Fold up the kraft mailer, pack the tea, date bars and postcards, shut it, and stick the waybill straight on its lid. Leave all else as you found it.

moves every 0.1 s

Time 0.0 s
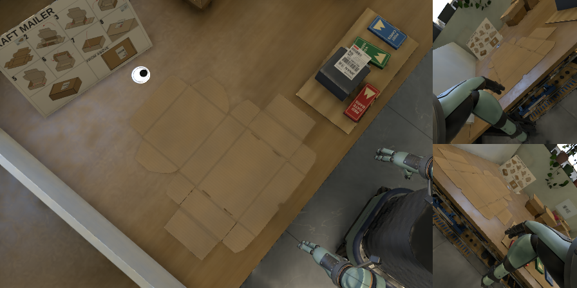C578 R626818303500600500420500560080t513490603i518589604m503590605e667761359 L572822242500600500580500440081t513510603i518411604m503411605e604788155

R501499500 L501498500
R502496500e502496499 L502495500
R502490500e507482496 L502489499500500501500e501490500
R503483499501500501500e511471493 L503483499e501480500
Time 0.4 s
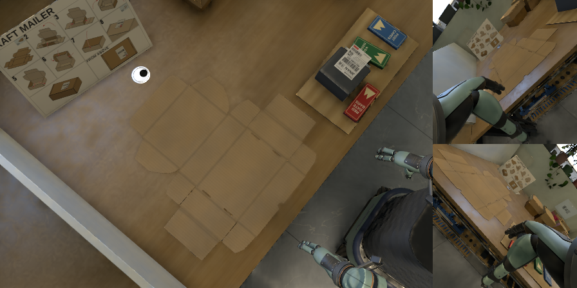C578 R627816303500600500420500560080t513490603i518589604m503590605e668757358 L572819242500600500580500440081t513510603i518411604m503411605e604786155

R503477499e513466492 L503477499e502470499
R503473499e514464493 L503472499501500500500e504465499
R502474500e513468494 L503473500e503465500
R501476501e512470494 L501476500e503463501
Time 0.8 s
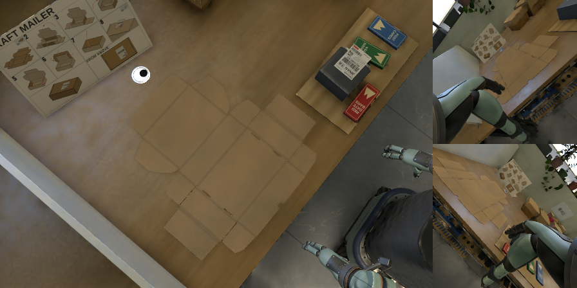C578 R627804302500600501420499560080t513490603i518589604m503590605e674741354 L573807241500600501580501440081t513510603i518411604m503411605e606773154

R500477501e511471494 L500477501e504461501
R501479500e509475494 L501479500e504464501
R501480500e508477495 L502480500e504467501
R501482500e506480496 L502481500e503467502
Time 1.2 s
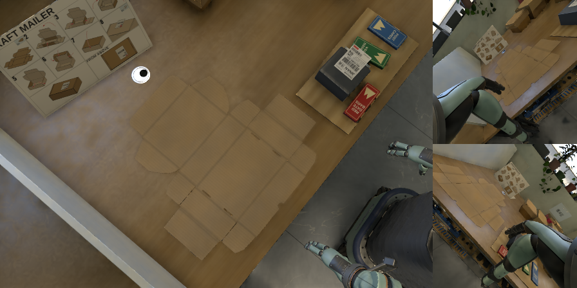C578 R627795302500600501420499560080t513490603i518589604m503590605e679729351 L573799242500600501580501440081t513510603i518411604m503411605e608757154

R501481501e507478495 L501480500e504462503
R501480501e508476495 L501479500e505459504
R502481500e507478495 L502480500e505459505
R501481500e506478495 L501480500e506456506
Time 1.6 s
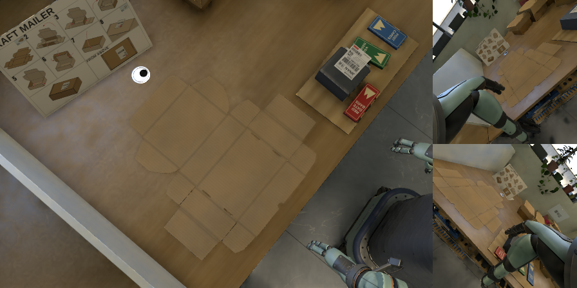C578 R627787303500600501420499560080t513490603i518589604m503590605e682719349 L572791242500600501580501440081t513510603i518411604m503411605e610740155

R501479501e507476495 L501479500e508450509
R501480501e507476495 L501479500e509445513
R501483501499500500500e505478494 L501482500499500500500e510444516
R501488501e503481495 L501487500e508450519
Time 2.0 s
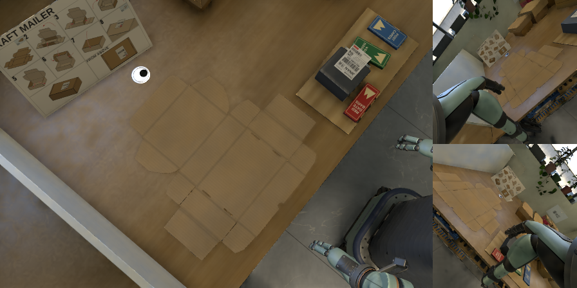C578 R627780303500600500420500560080t513490603i518589604m503590605e684708346 L572783242500600500580500440081t513510603i518411604m503411605e614717160

R501494501e501489496 Le505468515
hold
hold
hold
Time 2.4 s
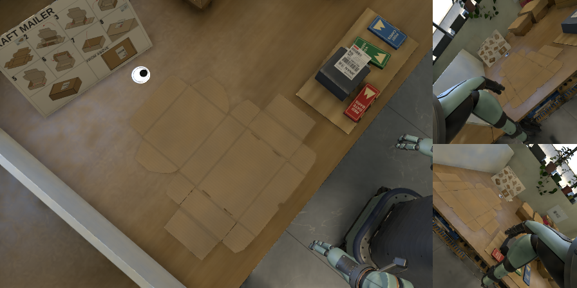C578 R626779303500600500420500560080t513490603i518589604m503590605e685705345 L572783242500600500580500440081t513510603i518411604m503411605e615709164

hold
hold
L502497500
L499497498500500501500
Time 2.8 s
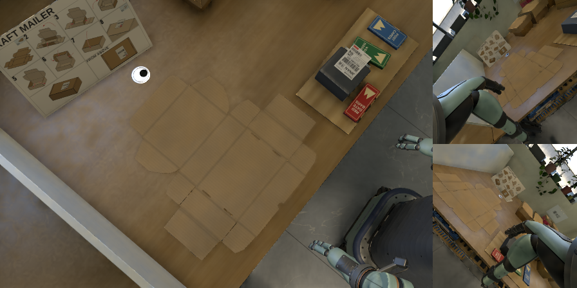C578 R627779303500600500420500560080t513490603i518589604m503590605e685705345 L572782242500600500580500440081t513510603i518411604m503411605e615709164

R501498500 L493496494501500502500
L488495489502500503500e498519484
L484496486502500504500e497528479
L482499483501501504500e497535478
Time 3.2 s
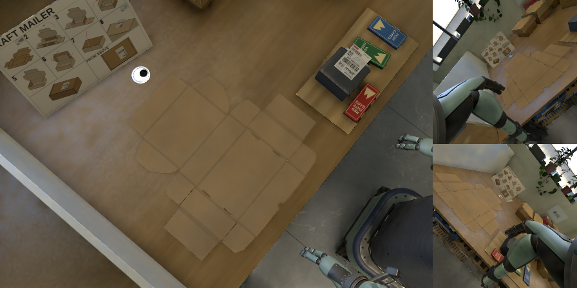C578 R626779303500600500420500560080t513490603i518589604m503590605e685705345 L565782237495600502579505439081t513510603i518411604m503411605e615717157

L482503483501502504500e496544479
L483509486501503503500e495552482
L484517490500504502500e493562488
Re500500500 L488525497499507501500e491570497
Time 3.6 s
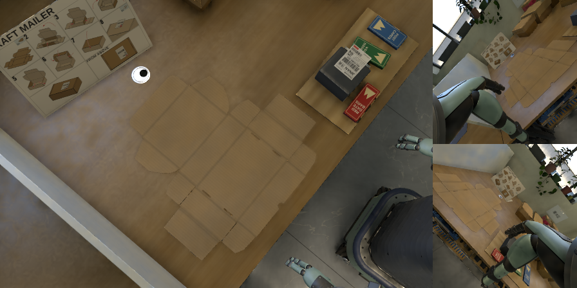C578 R626779303500600500420500560080t513490603i518589604m503590605e685705345 L557788231492600504575508435081t513510603i518411604m503411605e613741149

L493530508499510500500e490573509
L497531521501511500500e490574521
L501528533502513500500e492572532
L506526542502515499500e493567542
